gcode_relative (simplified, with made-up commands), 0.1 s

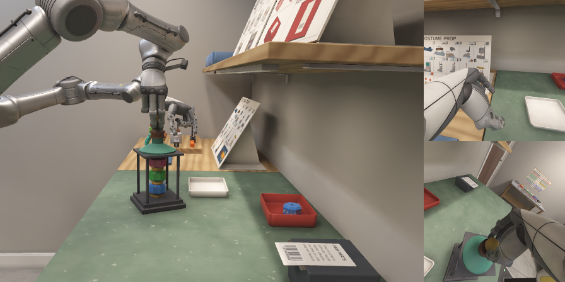R 582 -139 231, -1 0 -100, -30 -95 0, 23, tips 15 27 134, 26 66 136, 7 66 135, -11 47 60. L 755 151 162, 7 -53 -84, -99 -12 0, 40, tips 12 -12 134, 16 -89 135, 7 -47 80, -11 -43 71. Base. Camera 353 -1077 360, 38 91 -18, 93 -38 3

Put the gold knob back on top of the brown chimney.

T1 G91 G1 X0.0 Y0.0 Z0.0 A0.0 B-0.1 C-5.7 S8.4
T2 G91 G1 X0.1 Y-0.3 Z-0.1 A0.0 B0.0 C0.0 S39.9
